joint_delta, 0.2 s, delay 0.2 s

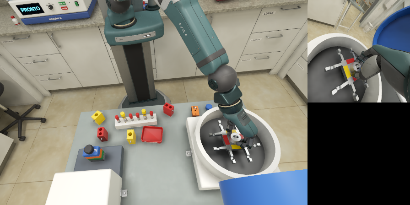R joints -26 60 66 16 -2, 716 339 142, 3 -1 -100, 88 47 2, 26, tips 15 25 124, 24 66 126, 6 66 125. Torso joints 708. Base. Camera 900 64 669, -60 2 -80, 15 99 -8

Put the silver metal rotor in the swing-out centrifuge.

R500499501500500502t500498500i500502500m500502500
